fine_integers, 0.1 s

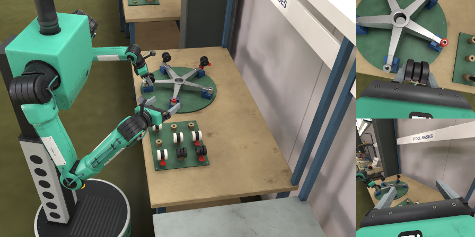R 519 -85 434, 44 90 -7, 89 -42 19, 110. L 336 453 140, 39 16 -91, 35 -94 -1, 45. Base. Camera 714 -1177 1329, -10 75 -66, 99 16 3
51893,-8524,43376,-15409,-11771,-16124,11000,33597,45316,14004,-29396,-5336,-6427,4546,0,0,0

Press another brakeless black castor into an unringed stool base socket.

51887,-8544,43381,-15398,-11767,-16139,11000,33249,46298,13908,-29229,-5764,-6412,2981,-4,-21,0
